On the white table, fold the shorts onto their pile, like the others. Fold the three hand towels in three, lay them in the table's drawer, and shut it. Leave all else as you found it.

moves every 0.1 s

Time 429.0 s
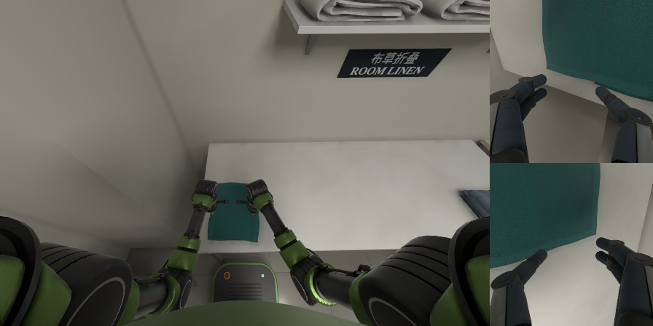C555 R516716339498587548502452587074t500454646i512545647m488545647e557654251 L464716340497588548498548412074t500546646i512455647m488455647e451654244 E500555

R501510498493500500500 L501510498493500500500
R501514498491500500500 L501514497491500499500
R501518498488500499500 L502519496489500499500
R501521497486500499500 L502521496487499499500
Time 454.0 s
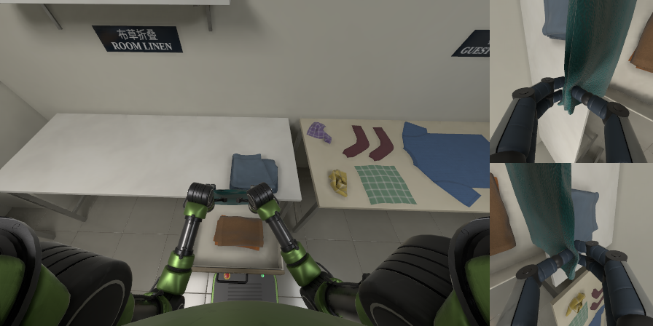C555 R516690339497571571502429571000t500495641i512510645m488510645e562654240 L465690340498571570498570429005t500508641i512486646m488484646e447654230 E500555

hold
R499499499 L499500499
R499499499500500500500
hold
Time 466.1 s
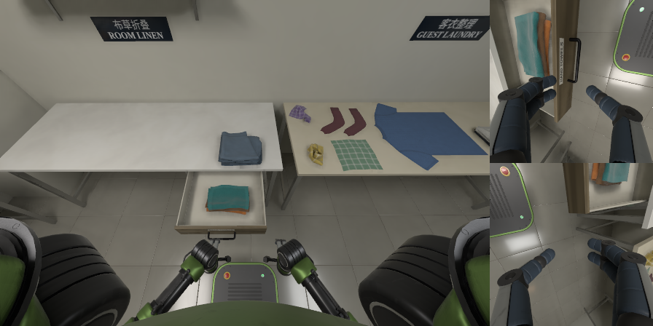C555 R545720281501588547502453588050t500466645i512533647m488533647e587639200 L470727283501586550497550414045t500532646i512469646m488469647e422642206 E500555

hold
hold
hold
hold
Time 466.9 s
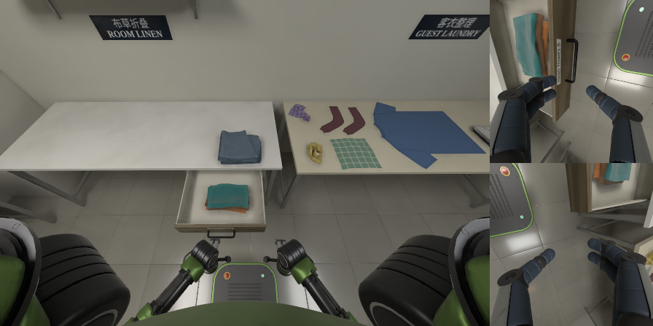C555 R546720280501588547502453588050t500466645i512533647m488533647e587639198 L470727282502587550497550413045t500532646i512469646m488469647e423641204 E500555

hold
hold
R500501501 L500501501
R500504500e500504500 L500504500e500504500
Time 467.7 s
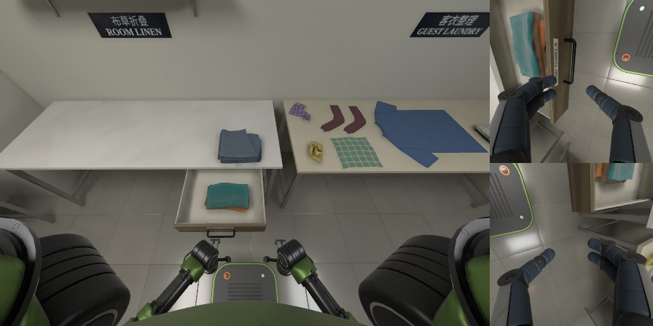C555 R546720280501589547502453588050t500466645i512533647m488533647e587639198 L470727282502587550497550413045t500532646i512469646m488469647e423641204 E500555

R500535500e500530501 L500535501e501530501
R500534500e500530501 L500534501e501530501
R500532500e500530501 L500532500e501530501
R500529500e500529500 L500529500e500529500
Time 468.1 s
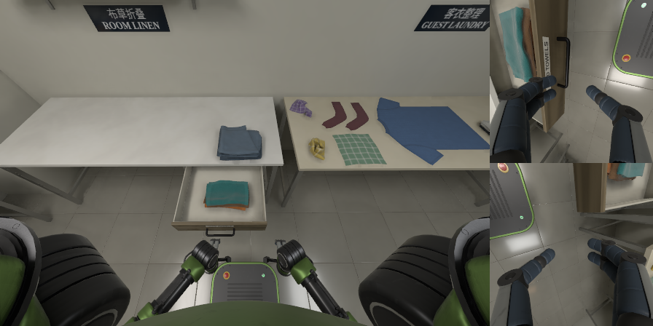C555 R546721279501589546502454589050t500466645i512533647m488533647e587639198 L470729282502587550497550413045t500532646i512469646m488469647e423642204 E500555

R500529500e500529500 L500529500e500529500
R500528500e500529500 L500528500e500529500
R500528500e500529500 L500528500e500529500
R500529500e500529500 L500529500e500529500
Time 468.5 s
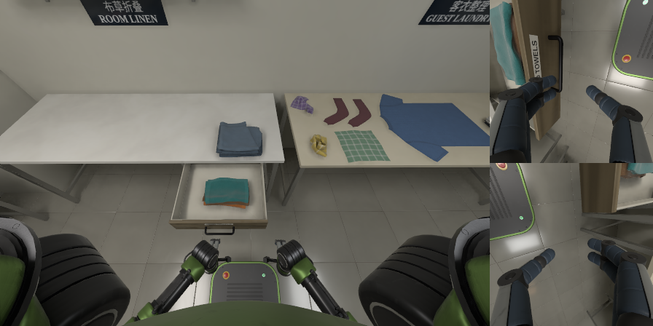C555 R546721279501589546502453588050t500466645i512533647m488533647e587639198 L470729282502587550497550413045t500532646i512469646m488469647e423642204 E500555

R500529500e500529500 L500529500e500529500
R500529500e500529500 L500529500e500529500
R500528501e500529500 L500528500e500529500
R500529501e500529500 L500529500e500529500
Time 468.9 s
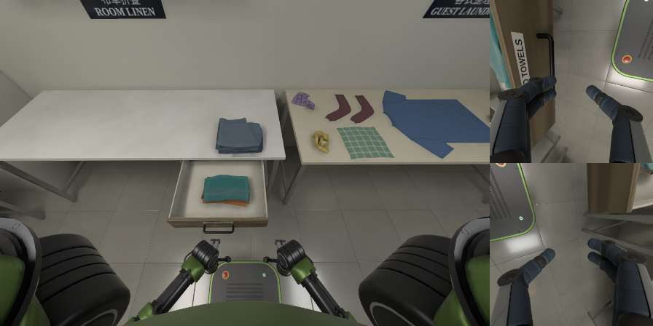C555 R546721279501589546502453589050t500466645i512533647m488533647e587639198 L470729282502587550497550413045t500532646i512469646m488469647e423642204 E500555

R500528500e500529500 L500528500e500529500
R500528500e500529500 L500529500e500529500
R500528500e500529500 L500528500e500529500
R500526500e500529500 L500526500e500529499
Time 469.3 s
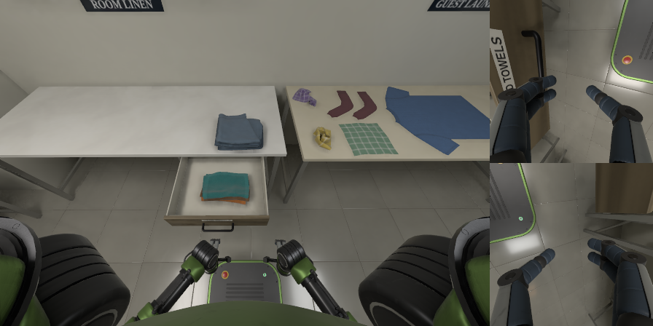C555 R546721279501589546502454589050t500466645i512533647m488533647e587639198 L470729282502587550497550413045t500532646i512469646m488469647e423642204 E500555

R500522500e501528499 L500522500e499528498
R500516500e501522499 L500516500e499521498
hold
hold
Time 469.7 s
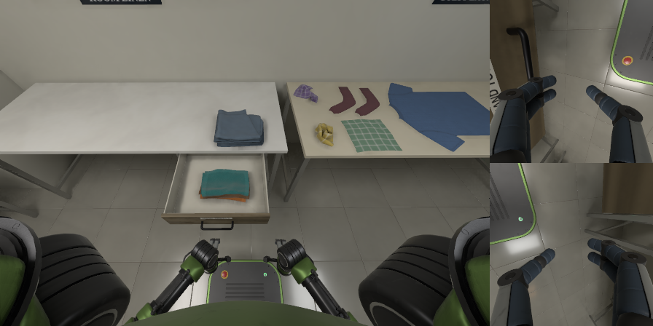C555 R546719279501588547502453588050t500466645i512533647m488533647e587639198 L470727282502587550498550413045t500532646i512469646m488469647e423641203 E500555

hold
hold
R500501500 L500501501501500500500t500498499m500501500
L500501502502500500500t500497500i500503500m500503500
L500502503504499500500t500494498i500504499m500505499
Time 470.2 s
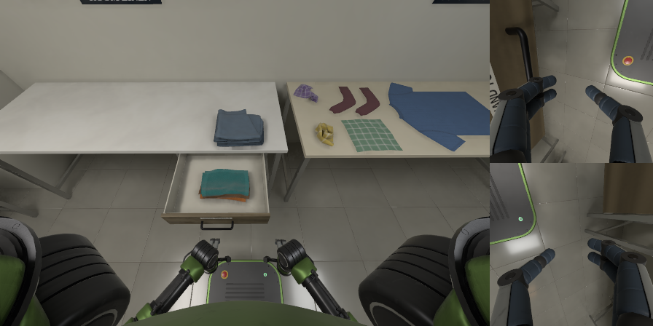C555 R546720279501589546502453588050t500466645i512533647m488533647e587639198 L470727282502586551497551414043t500530645i512470646m488470647e422641203 E500555

L500502505505499500500t500497500i500503500m500503500
L500502506507499500500t500496499i500503499m500503499
L500502507508499500500t500488497i500509498m500509498
L500502508509498500500t500497501i500504501m500504501
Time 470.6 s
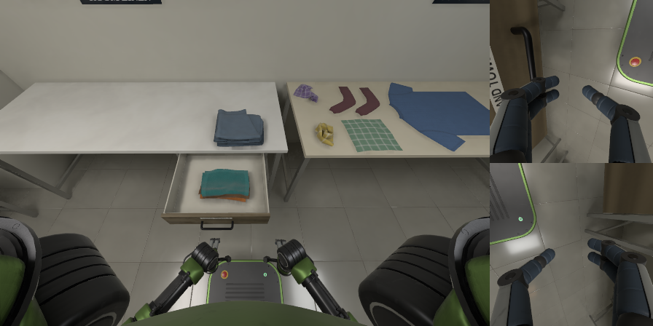C555 R546720279501589546502453588050t500466645i512533647m488533647e587639198 L470728284501583556498556417030t500523644i512475645m488476646e421641204 E500555

L500502508509498500500t500498501i500502501m500503501
L500503509509498500500t500501502i500502501m500502501
L500503509509498500500t500496499i500503499m500504499
L500503509509499500500t500486495i500511497m500511497
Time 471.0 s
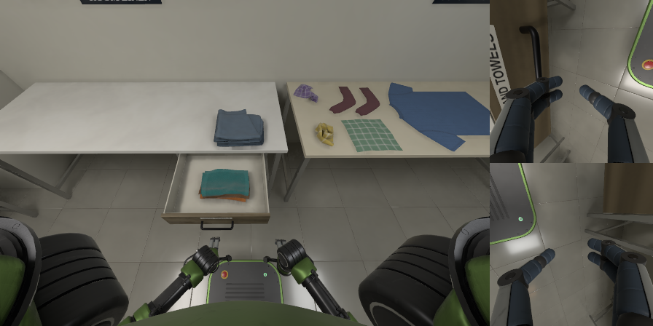C555 R546720279501589546502453588050t500466645i512533647m488533647e587639198 L470728287499577564500564423024t500520645i512479646m488480646e418641206 E500555

L500502509509499500500t500496500i500504500m500504500
L500502509509500500500t500500502m500502501
L500502509509500500500t500501503i500501502m500501502
L500502510509500500500i500503501m500503501
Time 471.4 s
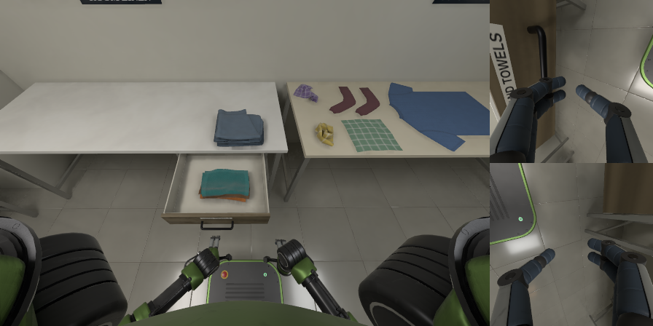C555 R546720279501589546502453589050t500466645i512533647m488533647e587639198 L470729290499571571500571429014t500515645i512483646m488485647e416641207 E500555

L500502510509500500500t500496500i500504500m500504500
L500502510509500500500t500499500m500502500
L500501508508500500500t500493497i500505498m500506498
L500501507506500500500t500498500i500503500m500502500
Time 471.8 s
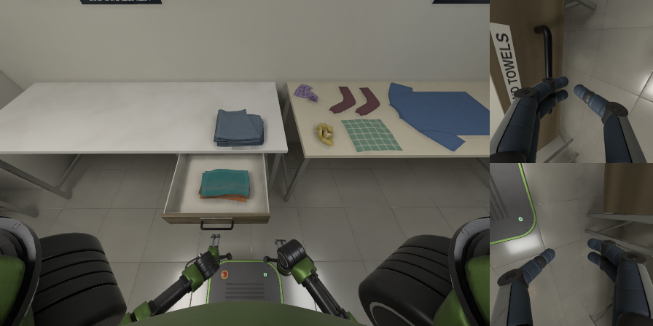C555 R546720279501589546502453589050t500466645i512533647m488533647e587639198 L470729293499563577500577437006t500512645i512488646m488489646e415641209 E500555

L500500505504500500500t500495498i500503499m500504498
L500501504503500500500t500490496i500507498m500508497
Lt500500501i500500501m500501500
Lt500498499i500503499m500503499
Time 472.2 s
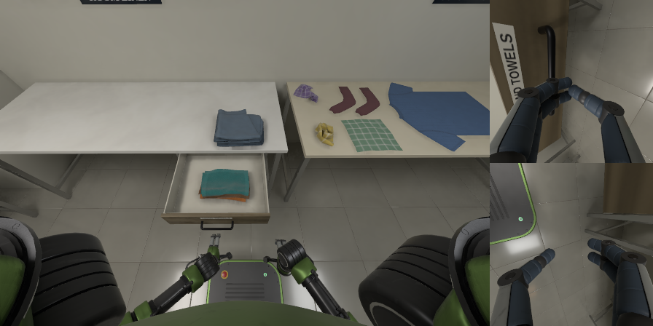C555 R546720279501589546502453589050t500466645i512533647m488533647e587639198 L470729295499560580500580440000t500505643i512492645m488494645e415641210 E500555

Lt500506503i500498502m500496502
Lt500505502i500498501
hold
hold
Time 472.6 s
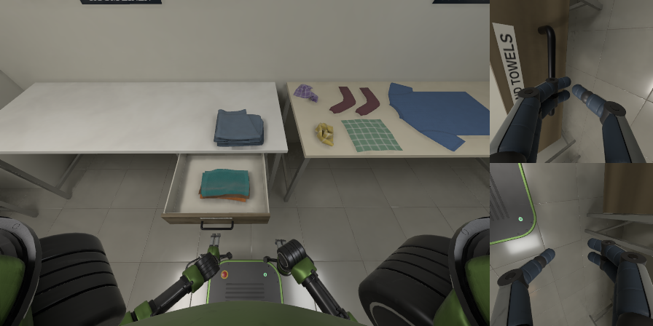C555 R546720279501589546502453589050t500466645i512533647m488533647e587639198 L470729295499560580500580440003t500510645i512490646m488491646e415641210 E500555

L500501503
L500502506
L500504512501500500500
L500505516
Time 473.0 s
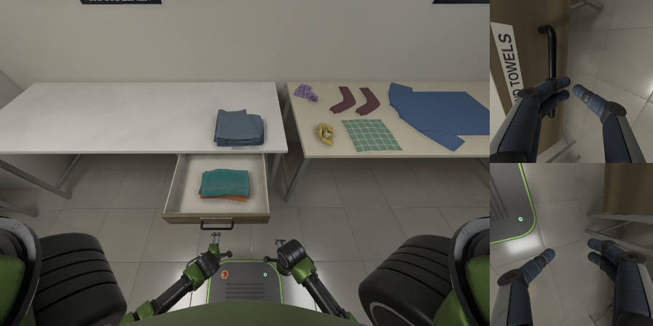C555 R546720279501589546502453589050t500466645i512533647m488533647e587639198 L470730297499560580501580440003t500511645i512490646m488490647e417642209 E500555

L500504522
L500503525501500500500
L500501528
L500501532
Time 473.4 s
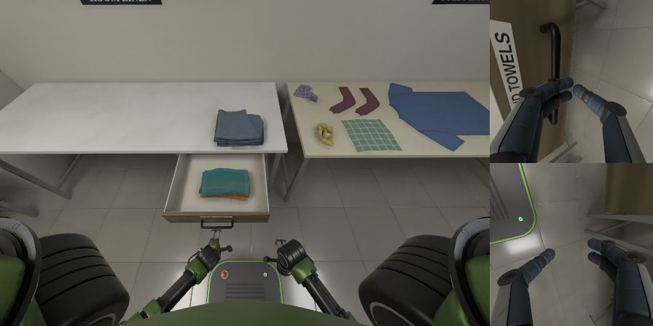C555 R546720280501588547502453588050t500466645i512533647m488533647e587639199 L470731304499559581500581441000t500511645i512495645m488495645e423644209 E500555

L500501535i500494502m500494502
L501501537i500493503m500493503
L501501536m500492503
L501501536i500492504m500491503
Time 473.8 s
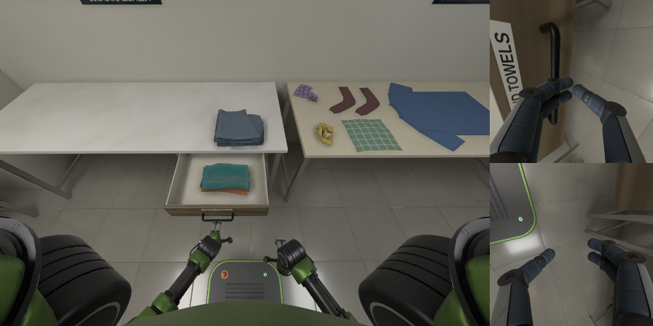C555 R546720280501588547502453588050t500466645i512533647m488533647e587639198 L470731313499558581500581442000t500511645i512494645m488494645e431646210 E500555

L501501536i500491504m500491503
L501500536m500491503
L501500537i500491503m500491503
L501500537500500499500i500491503m500490503
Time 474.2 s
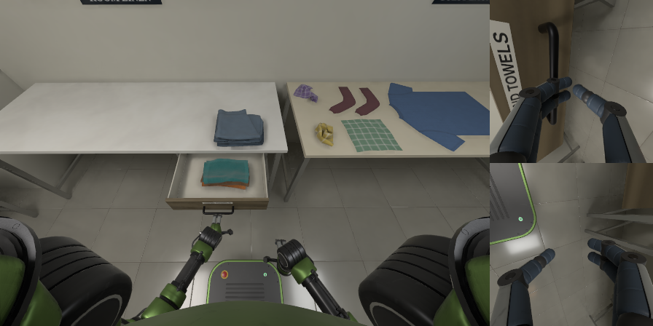C555 R546720280501588547502453588050t500466645i512533647m488533647e587639198 L470731322499559581500581441001t500511645i512492646m488492646e437649215 E500555

L501500537i500491503
L501499536i500491503m500490504
L501499536500500500500i500491503
L501499536
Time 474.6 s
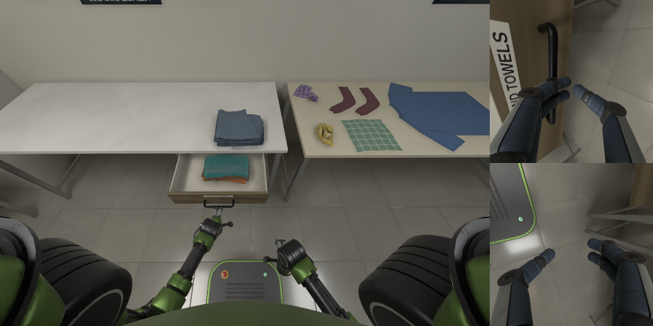C555 R546720280501588547502453588050t500466645i512533647m488533647e587639198 L470731331499558581501581442003t500511645i512491647m488491647e442651221 E500555

L501499537i500491502m500491503
L501499537
L501499537
L501498537m500491502
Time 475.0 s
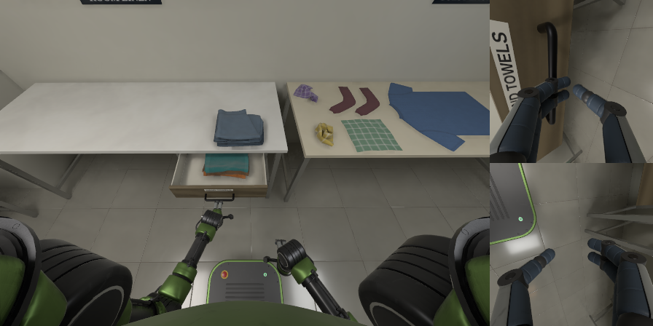C555 R546720280501588547502453588050t500466645i512533647m488533647e587639198 L470732340499558581501581442003t500511645i512490647m488490647e446653228 E500555

L501498536
L501498536
L501498537
L501498537
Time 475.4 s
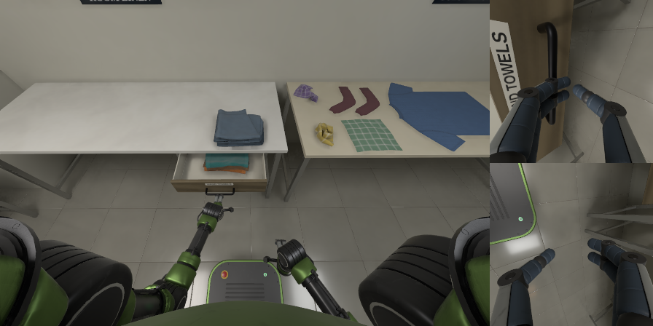C555 R546720280501588547502453588050t500466645i512533647m488533647e587639198 L470732349499558581501581442003t500511645i512490647m488490646e449654236 E500555

L501498537
L501498536501500500500
L501498536m500491503
L501498536
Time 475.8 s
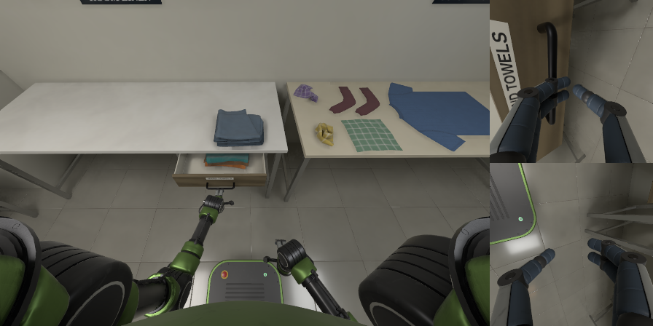C555 R546720279501589547502453588050t500466645i512533647m488533647e587639198 L469732359499558581501582442004t500511645i512490647m488490647e451654244 E500555

L501498537
L501498537
L501498537
L501498536
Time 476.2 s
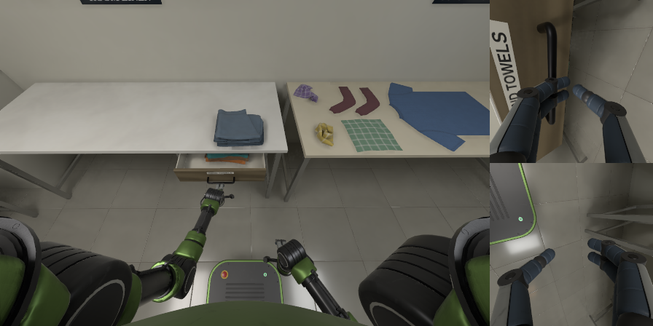C555 R546720279501589547502453588050t500466645i512533647m488533647e587639198 L469732368499558582501582442004t500511645i512490647m488490647e453654253 E500555

L501498536
L501498536
L501498536
L501498536
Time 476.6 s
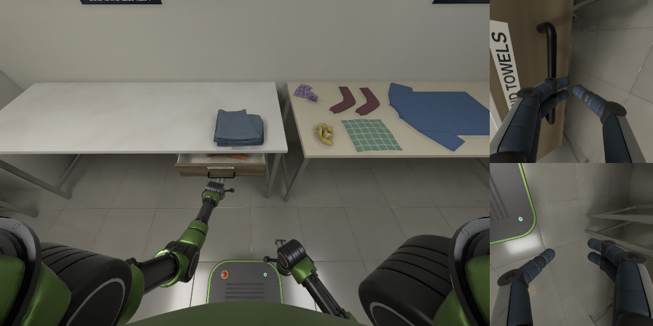C555 R546720279501589547502453588050t500466645i512533647m488533647e587639198 L469732377499558582501582442004t500511645i512489647m488489647e454652263 E500555

L501498534
L501498531
L501498526i500493502m500493502
L501498521
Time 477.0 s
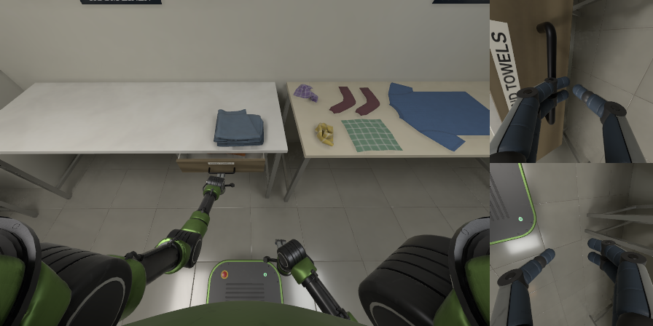C555 R546720279501589546502453588050t500466645i512533647m488533647e587639198 L469732385499558582501582442004t500511645i512489647m488489647e456650272 E500555

L501498515
Li500494502
hold
L501498506
hold
Lm500494502
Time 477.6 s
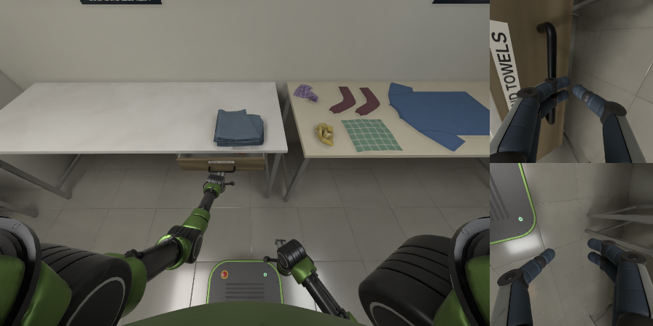C555 R546720279501589546502453588050t500466645i512533647m488533647e587639198 L469732387499558582501582442004t500511645i512490647m488490647e456649274 E500555

Li500495502
L501498506
L501498507
L501498508i500494503
L501498509
L501498510
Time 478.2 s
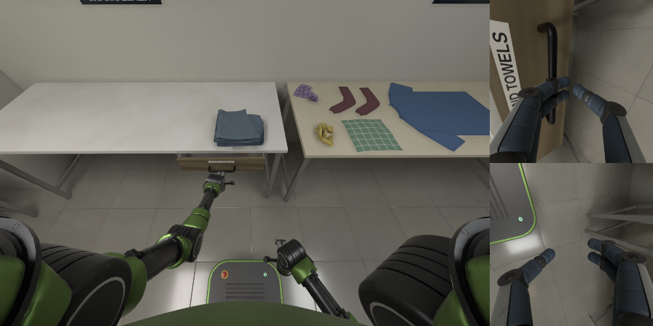C555 R546720279501589547502453588050t500466645i512533647m488533647e587639198 L469732387499558582501582442003t500511645i512490647m488490647e456648275 E500555

L501498511i500494502
L501498511
L501498512
L501498512i500494501
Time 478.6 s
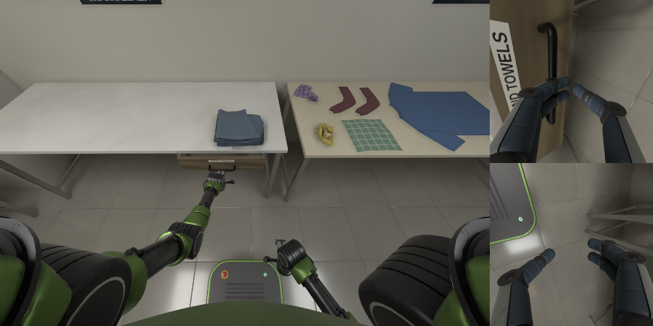C555 R546720279501589546502453588050t500466645i512533647m488533647e587639198 L469732389499558582501582442003t500511645i512490647m488490647e456648277 E500555

L501498512
L501498512
L501498511
L501498512
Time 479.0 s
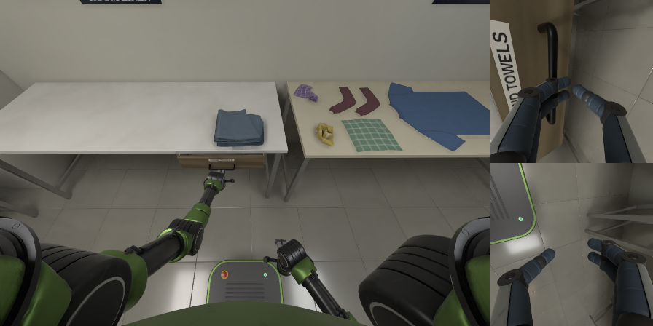C555 R546720279501589546502453588050t500466645i512533647m488533647e587639198 L469732391499558582501582442003t500511645i512491647m488491647e457647280 E500555

L501498512
L501498512i500493502
L501498511
L501498511m500492503
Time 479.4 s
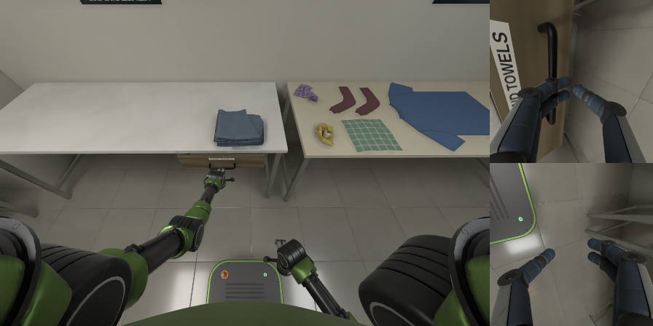C555 R546720279501589546502453588050t500466645i512533647m488533647e587639198 L469732393499558582501582442003t500511645i512491647m488491647e457645282 E500555

L501498511
L501498512
L501497512i500493502
L501497512
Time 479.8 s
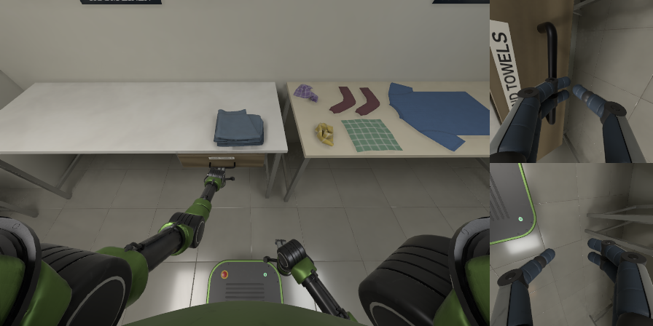C555 R546720279501589546502453589050t500466645i512533647m488533647e587639198 L469732395499558582501582442003t500511645i512490647m488490647e457644284 E500555

L501497512
L501497512
L501497511
L501497511m500492502
